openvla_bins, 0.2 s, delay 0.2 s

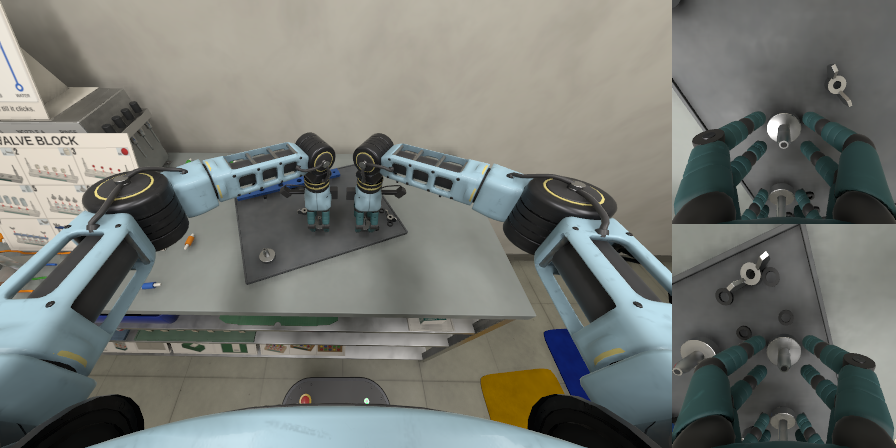R 79 -9 655, 0 61 79, 0 79 -61, 38, tips 19 -27 131, 19 27 132, -19 27 131, -19 -28 131. L -45 -11 657, 0 61 79, 0 -79 61, 37, tips 19 27 131, 19 -27 131, -19 -27 131, -19 27 131. Base. Head 0 52. Camera 553, 0 -61 -79

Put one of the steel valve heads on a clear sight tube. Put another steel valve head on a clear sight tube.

128 129 129 128 128 128 30 128 136 128 128 120 128 128 120 128 128 136 128 128 129 129 128 128 128 34 128 121 128 128 136 128 128 136 128 128 120 128 128 128 128 128 128
